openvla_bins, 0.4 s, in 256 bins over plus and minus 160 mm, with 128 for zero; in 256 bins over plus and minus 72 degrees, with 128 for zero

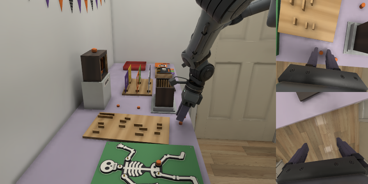R 347 -23 1170, 0 93 37, 18 -36 91, 94. L 174 98 828, -30 87 40, 16 -37 92, 28. Base. Camera 441, -1 -93 -37

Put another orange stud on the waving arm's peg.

128 128 128 128 128 128 255 128 136 132 128 128 128 76 128 128 128
